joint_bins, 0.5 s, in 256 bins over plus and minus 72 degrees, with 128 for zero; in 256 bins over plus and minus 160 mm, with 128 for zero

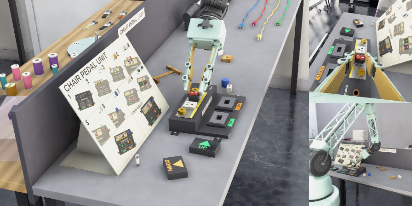R joints 5 45 114 69 55 26, 730 204 92, 0 77 -64, 100 0 0, 36. Torso joints 97. Camera 274 1689 864, 33 -82 -47, -94 -35 -6

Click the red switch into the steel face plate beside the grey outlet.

128 129 128 129 128 127 39 128
